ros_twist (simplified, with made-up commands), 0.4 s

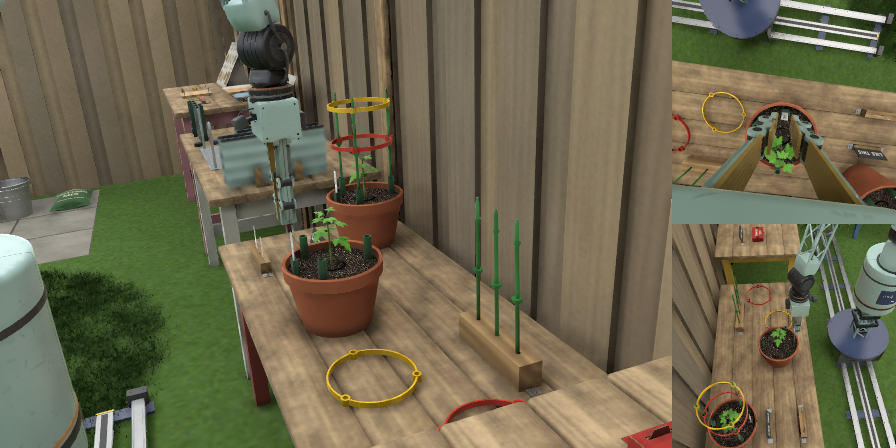R 340 -575 293, 0 0 -100, 100 -1 0, 26. Base. Camera -845 -318 699, 90 -28 -35, -32 -94 -8

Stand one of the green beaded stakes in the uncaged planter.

twist: {linear: {x: -0.086, y: -0.128, z: 0.152}, angular: {x: 0.00, y: 0.00, z: 0.00}}
gripper: {position: 0.026}
cmd_vel: {linear: {x: 0.000, y: 0.000}, angular: {z: 0.000}}
